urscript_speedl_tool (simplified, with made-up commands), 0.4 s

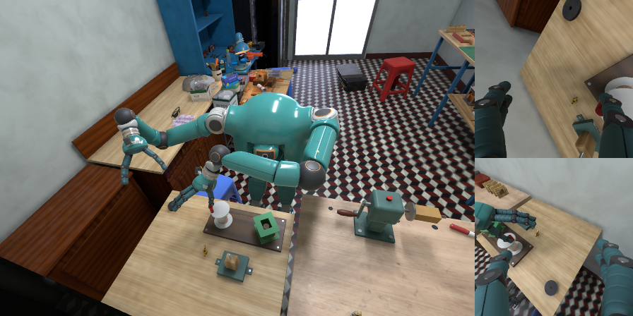R -421 554 550, 29 64 -71, -93 0 -37, 126, tips 0 -75 146, 12 74 147, -12 74 147. L -251 670 469, -55 77 -31, 68 63 36, 126, tips 0 80 143, 12 -74 147, -12 -74 147. Base. Camera 830, -8 68 73, 99 12 0

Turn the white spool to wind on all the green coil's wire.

right: speedl(in_tool([0.000, 0.000, 0.000, 0.00, 0.00, 0.00]), a=5)
right: rq_move(0)
right: set_thumb([0.000, 0.000, 0.000])
right: set_index([0.000, 0.000, 0.000])
right: set_middle([0.000, 0.000, 0.000])
left: speedl(in_tool([-0.123, 0.089, -0.075, 0.00, 0.00, 0.00]), a=5)
left: rq_move(0)
left: set_thumb([0.000, -0.011, 0.003])
left: set_index([0.000, 0.000, 0.000])
left: set_middle([0.000, 0.000, 0.000])
set_base([0.000, 0.000, 0.000])
